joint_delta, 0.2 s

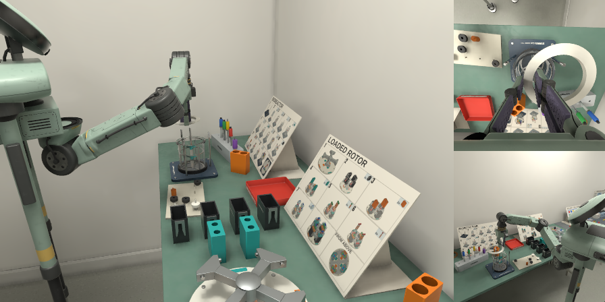R joints 36 112 -73 92 -66 104 -99, 702 125 239, 0 1 -100, 31 95 1, 21. Torso joints 618. Base. Camera 168 -1134 624, 47 81 -36, 86 -51 -3

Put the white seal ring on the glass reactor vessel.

R545493513511499512469491 B500500500
